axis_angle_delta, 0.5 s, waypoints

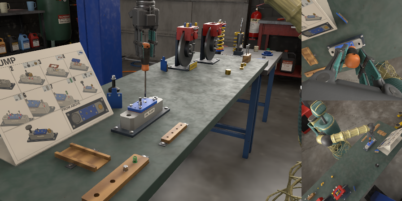R 735 138 246, 1 1 -100, -69 -72 -1, 31. Camera 326 1094 453, 35 -87 -36, -93 -38 0

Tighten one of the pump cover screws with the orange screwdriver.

position: 0.0 0.2 0.3; rotation: -0.02 0.00 1.00 39.1; gripper: 2.3
